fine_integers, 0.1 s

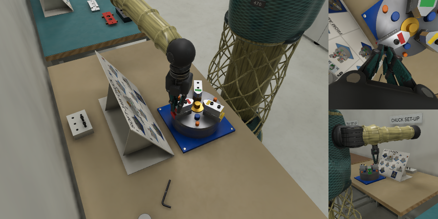R 686 -55 166, 1 1 -100, -26 97 1, 11. Base. Camera 1197 246 832, -53 -37 -76, -58 81 1
68557,-5454,16596,-4111,31080,108,1073,0,0,0

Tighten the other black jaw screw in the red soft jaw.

68544,-6320,16472,2947,31241,69,0,-2,1,-4
